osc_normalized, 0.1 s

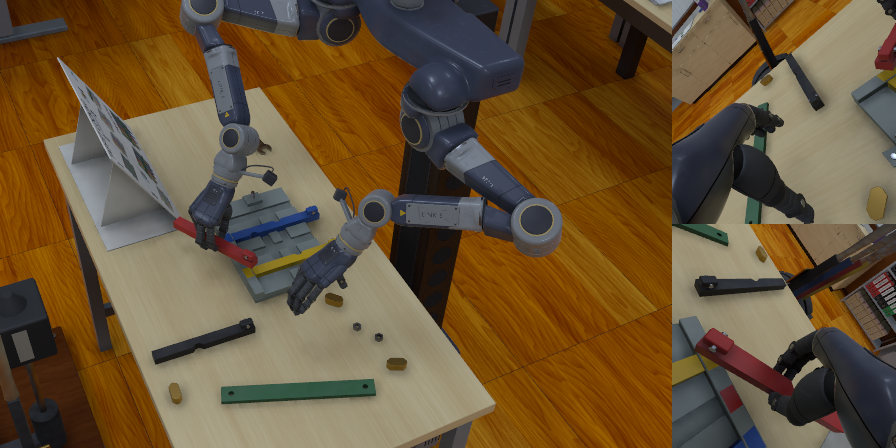R 477 17 932, 0 0 -100, 86 51 0, 18, tips 15 28 124, 23 62 125, 6 62 125, -10 42 57, -22 42 52. L 356 280 972, 0 0 -100, -100 0 0, 96, tips 15 12 123, 21 -106 124, 4 -106 125, -13 -107 122, -28 -104 102. Base. Camera 927 1320 2307, -36 -62 -69, -89 46 5

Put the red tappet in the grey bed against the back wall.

[-0.107, 0.007, 0.001, 0.003, 0.002, 0.155, 0.93, 0.000, 0.000, 0.000, 0.000, 0.000, 0.000, 0.000, 0.000, 0.000, 0.000, 0.000, 0.000, 0.000, 0.000, 0.000, 0.000, 0.000, 0.000, 0.000, 0.000, 0.000, -1.00, 0.000, 0.000, 0.000, 0.000, 0.000, 0.000, 0.000, 0.000, 0.000, 0.000, 0.000, 0.000, 0.000, 0.000, 0.000, 0.000, 0.000, 0.000]
